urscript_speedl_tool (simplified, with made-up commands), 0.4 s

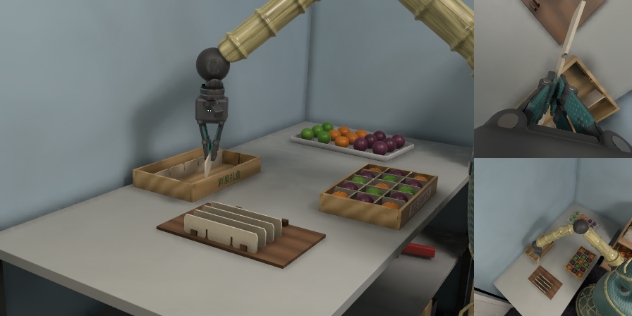R -56 418 1510, 0 100 0, -100 0 7, 3. Base. Camera 1321, 1 28 96, 100 -3 0

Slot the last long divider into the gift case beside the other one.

speedl(in_tool([-0.114, 0.058, 0.004, 0.00, 0.00, 0.69]), a=5)
rq_move(255)
set_base([0.000, 0.000, 0.000])
